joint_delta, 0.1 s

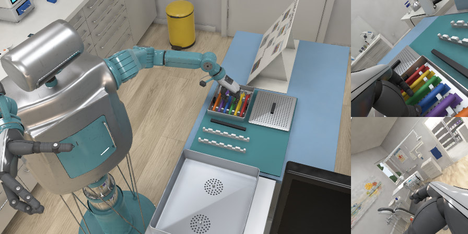R joints 125 38 -66 109 -131 95 -27, 509 -152 706, 83 55 -10, 54 -84 -11, 96, tips 15 -12 123, 21 106 124, 4 106 125. L joints -46 33 58 95 66 -50 -15, 162 664 40, 1 0 -100, -87 -50 -1, 12, tips 16 -28 124, 16 -66 125, 6 -45 65. Torso joints 384. Base. Camera 947 -158 1233, -55 36 -75, 63 77 -9

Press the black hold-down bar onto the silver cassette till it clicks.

R500499500499500500500500 L500502501499500498501492t501494499i500504499m500500500 B500500500
